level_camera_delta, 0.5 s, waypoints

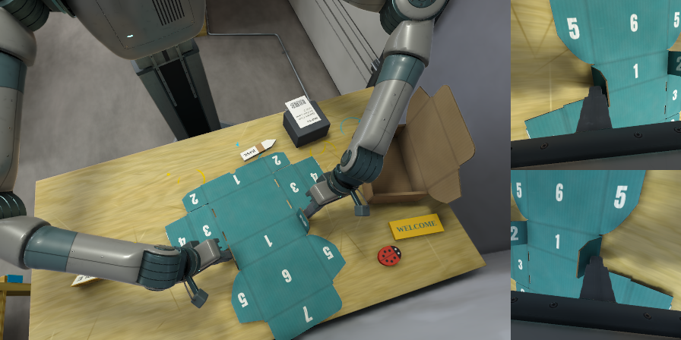R -120 786 94, 36 91 19, -82 41 -41, 0. L 113 782 211, -35 92 -18, -82 -39 -41, 0. Base. Camera 836, -5 91 41, 100 5 0

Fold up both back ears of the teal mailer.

R558515530491500516501 L470539485512500478500 B500500500
